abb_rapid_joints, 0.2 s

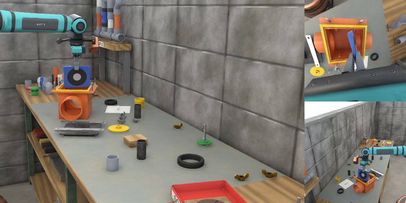R joints -35 3 89 11 82 24, 573 406 252, -4 21 -98, -17 96 22, 7. Camera 780 -1529 547, 9 97 -24, 100 -9 2
MoveAbsJ [-34.6,3.3,89.1,11.4,82.4,23.9], vmax, fine, tool0;
g_MoveTo 7.3;

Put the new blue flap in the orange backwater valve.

MoveAbsJ [-35.3,2.2,91.4,10.2,79.2,35.2], vmax, fine, tool0;
g_MoveTo 0.0;
